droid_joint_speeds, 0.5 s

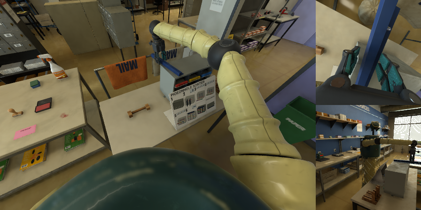R joints 100 1 77 49 -86 -88 3, 967 100 308, 13 -16 -98, 69 -70 20, 56. Torso joints 766. Base. Head 8 51. Camera 125 11 768, 62 8 -78, 14 -99 0

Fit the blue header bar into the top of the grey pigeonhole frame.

[0.10, -0.15, -0.30, 0.15, -0.40, 0.05, 0.31, 0.50, -0.002, 0.000, 0.000, 0.000, 0.00, 0.00]
